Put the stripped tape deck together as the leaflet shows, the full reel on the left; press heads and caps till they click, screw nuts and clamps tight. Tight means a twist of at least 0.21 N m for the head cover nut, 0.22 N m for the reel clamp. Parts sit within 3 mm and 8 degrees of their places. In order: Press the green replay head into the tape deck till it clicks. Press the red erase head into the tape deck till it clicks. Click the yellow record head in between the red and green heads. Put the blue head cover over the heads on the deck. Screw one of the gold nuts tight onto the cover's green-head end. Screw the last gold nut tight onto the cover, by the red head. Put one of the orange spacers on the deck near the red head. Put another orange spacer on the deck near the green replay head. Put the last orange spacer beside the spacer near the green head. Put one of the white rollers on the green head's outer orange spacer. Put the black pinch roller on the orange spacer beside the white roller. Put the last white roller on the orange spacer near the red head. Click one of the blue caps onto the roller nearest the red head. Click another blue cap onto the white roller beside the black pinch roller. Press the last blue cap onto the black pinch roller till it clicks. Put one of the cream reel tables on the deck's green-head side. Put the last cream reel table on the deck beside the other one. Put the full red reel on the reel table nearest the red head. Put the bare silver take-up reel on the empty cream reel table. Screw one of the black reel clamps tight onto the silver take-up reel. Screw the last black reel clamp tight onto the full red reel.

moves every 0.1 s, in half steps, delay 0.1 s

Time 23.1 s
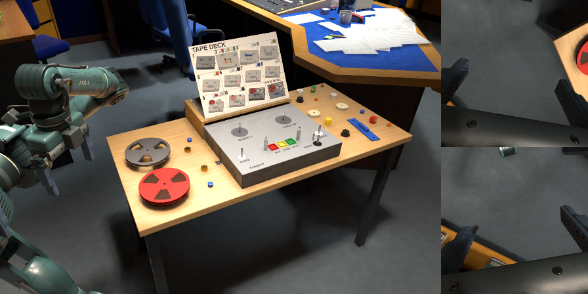C536 R410620331500600500528500596110e378600272 L427622388500600501527499596110e430602454

B535474547
B538473550
B540471552
B542470555
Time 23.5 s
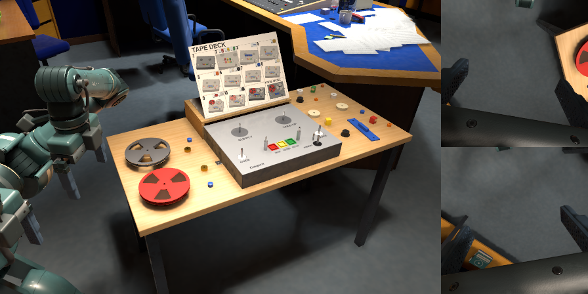C536 R428620327500600500514500599110e406600264 L437622386500600501513499599110e431602451

B543469557
B545468560
B547467562
B549465564
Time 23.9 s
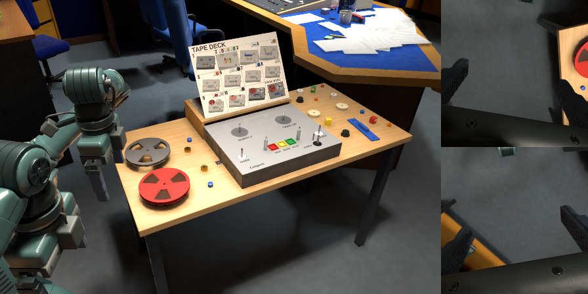C536 R451620326500600500497500600110e441600260 L450623385500600501496499600110e433602448

B550465565
B551464567
B552464569
B553463570
